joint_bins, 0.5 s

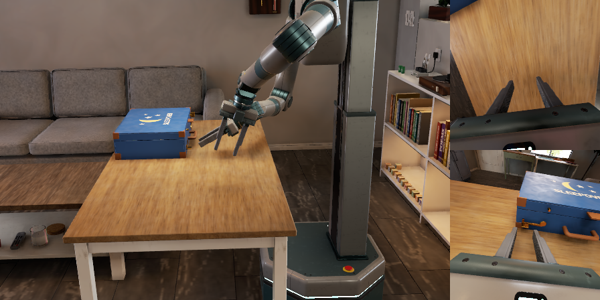R joints 10 9 -63 102 -42 -73 69, 533 31 61, 87 1 -50, 1 -100 0, 42. L joints 80 71 -123 135 33 -60 -6, 433 364 136, 34 0 -94, -94 0 -34, 60. Torso joints 815. Base. Camera 441 2065 701, 0 -95 -32, -100 1 -2

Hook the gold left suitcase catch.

137 122 134 104 132 142 134 83 128 128 128 128 128 128 128 120 128 128 128 128
